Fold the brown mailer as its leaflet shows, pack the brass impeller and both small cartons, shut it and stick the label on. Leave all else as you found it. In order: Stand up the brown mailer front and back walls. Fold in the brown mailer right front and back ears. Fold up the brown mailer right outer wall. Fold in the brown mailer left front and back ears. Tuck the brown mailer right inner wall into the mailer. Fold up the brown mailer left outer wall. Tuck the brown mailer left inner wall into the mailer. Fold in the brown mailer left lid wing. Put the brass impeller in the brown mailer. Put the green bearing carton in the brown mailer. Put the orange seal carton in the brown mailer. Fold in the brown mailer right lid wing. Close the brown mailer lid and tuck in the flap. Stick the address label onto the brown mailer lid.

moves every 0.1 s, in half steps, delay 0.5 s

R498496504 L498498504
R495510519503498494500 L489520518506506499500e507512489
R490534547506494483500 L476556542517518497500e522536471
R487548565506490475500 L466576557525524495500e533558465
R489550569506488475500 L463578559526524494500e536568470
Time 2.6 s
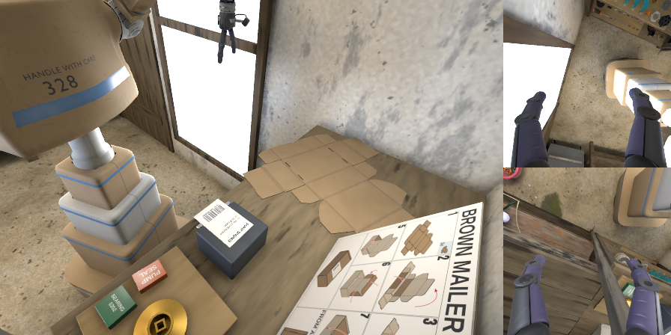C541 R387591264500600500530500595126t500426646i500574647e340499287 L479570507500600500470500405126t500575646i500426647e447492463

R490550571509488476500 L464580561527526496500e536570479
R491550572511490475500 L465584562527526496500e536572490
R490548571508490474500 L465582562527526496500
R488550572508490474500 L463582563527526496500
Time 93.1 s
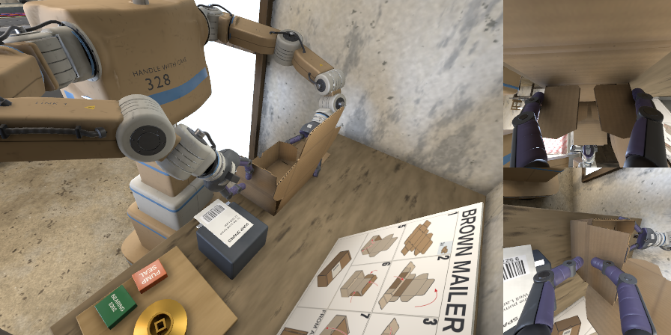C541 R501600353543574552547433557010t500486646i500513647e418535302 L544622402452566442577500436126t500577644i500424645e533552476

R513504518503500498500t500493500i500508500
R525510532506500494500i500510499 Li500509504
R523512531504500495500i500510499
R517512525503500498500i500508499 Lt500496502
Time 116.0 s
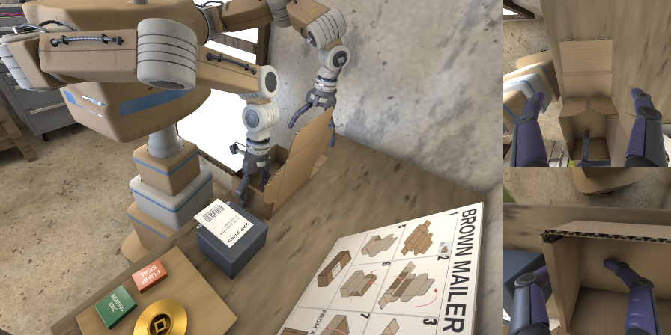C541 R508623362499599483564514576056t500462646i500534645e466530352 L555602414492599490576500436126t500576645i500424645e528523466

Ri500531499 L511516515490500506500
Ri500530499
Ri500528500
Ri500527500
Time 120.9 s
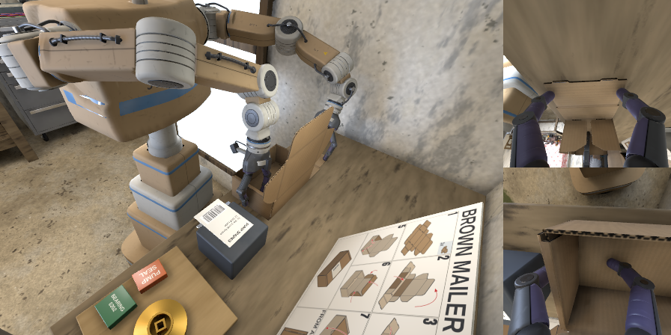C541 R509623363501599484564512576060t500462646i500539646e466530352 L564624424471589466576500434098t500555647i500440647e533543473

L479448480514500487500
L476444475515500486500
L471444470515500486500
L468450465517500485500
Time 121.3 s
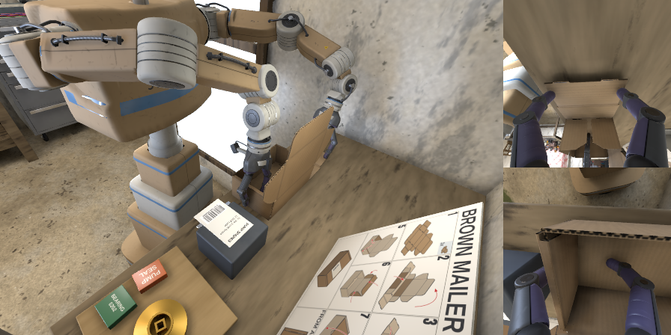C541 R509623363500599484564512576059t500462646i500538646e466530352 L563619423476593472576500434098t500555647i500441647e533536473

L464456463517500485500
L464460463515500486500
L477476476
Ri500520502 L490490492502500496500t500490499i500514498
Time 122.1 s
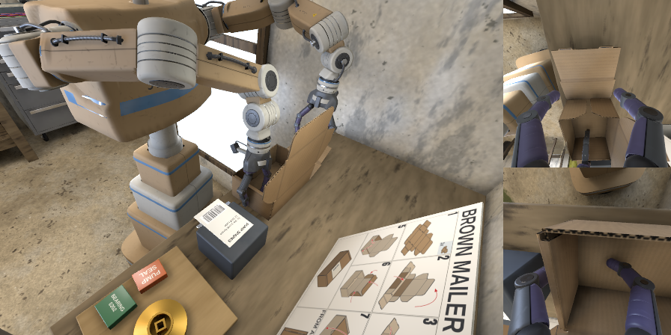C541 R509623363501599484564512576060t500462646i500539646e466530352 L554600412494600493576500435072t500546647i500457649e524520460

hold
Ri500512500
Ri500505500
Ri500502500
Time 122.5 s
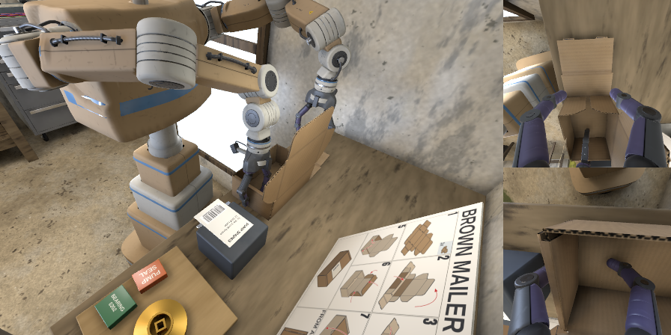C541 R509623363501599484564512576060t500462646i500539646e466530352 L553600412495600493576500435078t500548647i500454647e524520460

Ri500499500
Ri500497500
R491514501496500505500i500495500
R489522502494500506500i500493500
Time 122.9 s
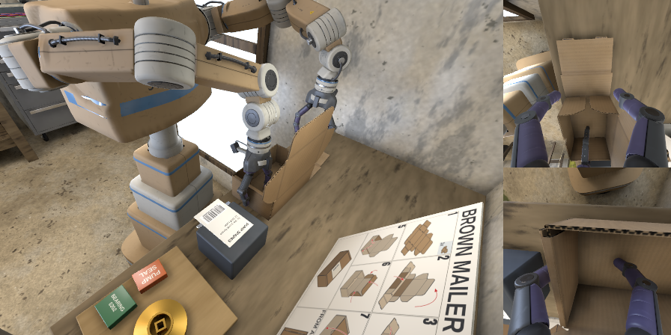C541 R510622363501599485564510576072t500462646i500551648e466529351 L554600412495600493576500435083t500550646i500450647e524520460

R488524500494498506500t500510499i500490500
R487522498495498507500t500523495i500470497
Rt500535489i500453489
Rt500534489i500451489
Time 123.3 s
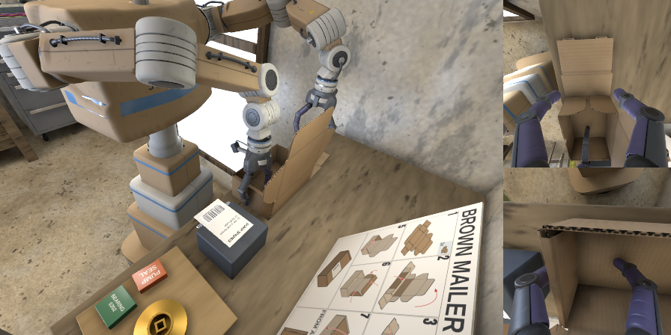C541 R510622363501599485565511576071t500462646i500549648e466529351 L554600412495600493576500435083t500550646i500450647e524520461

Rt500536487i500458487
Rt500483507i500516507
R494498501t500466508i500533508
R491500501t500461507i500538508 L493496504
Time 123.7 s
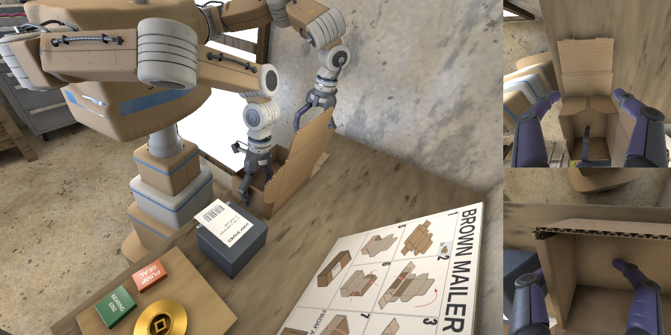C541 R510623363501599484565512575055t500467645i500539645e466530352 L554600412495600493576500435083t500550646i500450647e524520460

Rt500482502i500542506
Rt500499499i500543504
Rt500507499i500545503
R499510505i500546502
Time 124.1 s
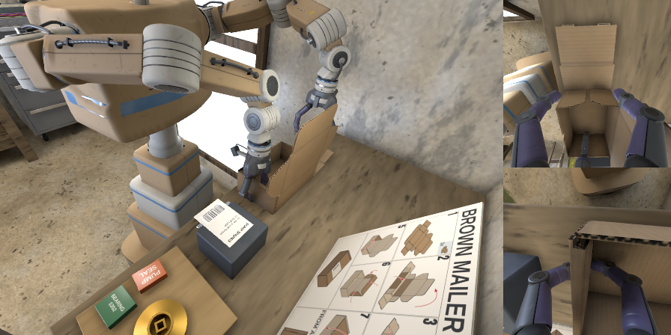C541 R509625363499598482564514575012t500484642i500512640e467531354 L554600412495600493576500435083t500550646i500450647e524520461

Ri500547501 Lt500510500i500490500
Ri500547500 Lt500523500i500478500
Ri500546500 Lt500523499i500475499
Ri500545499 Li500483498
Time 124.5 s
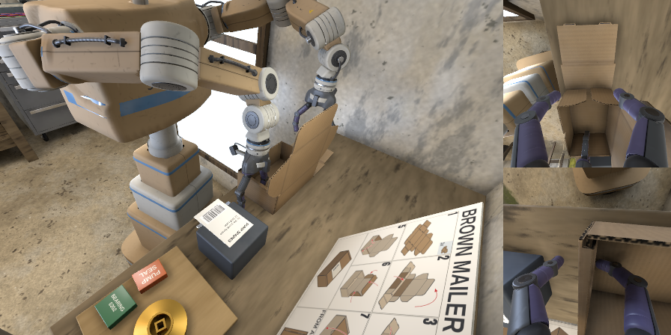C541 R508624362498598482564515575048t500458646i500523642e467531353 L553600412495600493576500435083t500550646i500450647e524520461

Ri500544499 Lt500507498
Lt500505498
hold
hold
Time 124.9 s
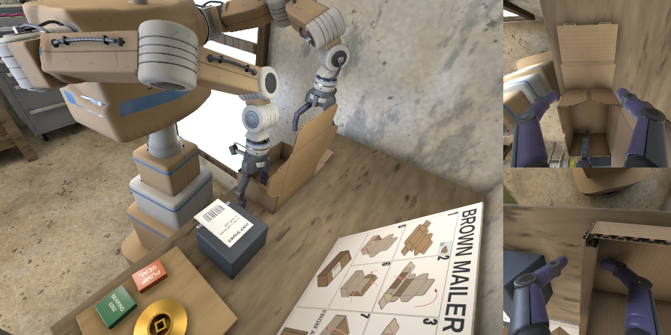C541 R508624362499598482564514575052t500461646i500530643e466531352 L553600412495600494576500435113t500566647i500436648e524520461

Lt500502499
Ri500540499
Ri500535499 Lt500499500
Ri500533500
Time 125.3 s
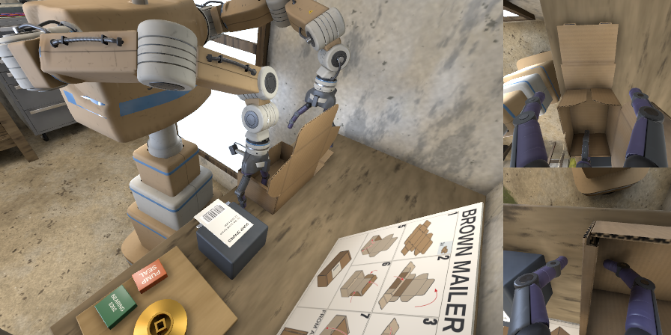C541 R508623362499598483564514575055t500461646i500533643e466530352 L553600412495600494576500435126t500576645i500425646e524520461

Ri500531500
Ri500529501 Lt500500501
Ri500528501
R496518505i500526502
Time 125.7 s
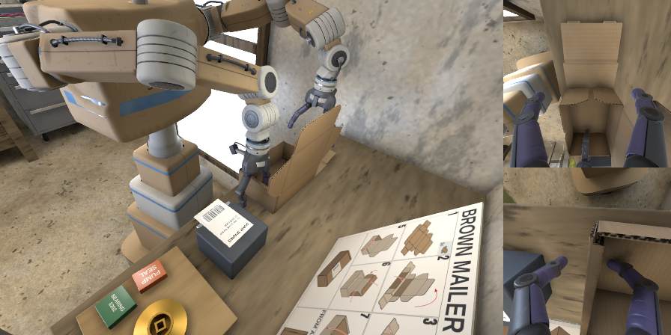C541 R508623362500599483564513576061t500461646i500539643e466530352 L553600412495600494576500435126t500578644i500424646e524520461

Ri500524502
Ri500523502 L500498500
Ri500522503
Ri500521503
Ri500520503
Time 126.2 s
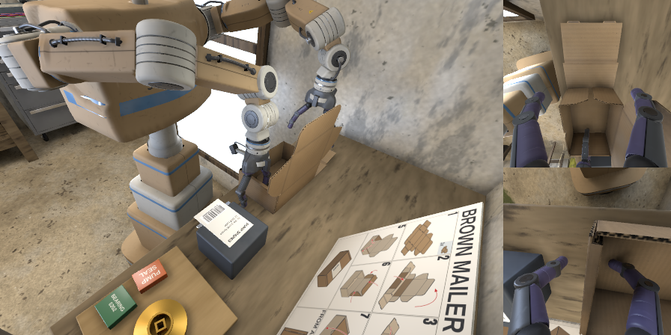C541 R509623363500599484564512576063t500461646i500541644e466530351 L553600412495600493576500435126t500577645i500424646e524520461

Ri500520503
Ri500520503 L499502503498500501500
Ri500520503 L511520515489500509500
Ri500519503 L524540530481500518500
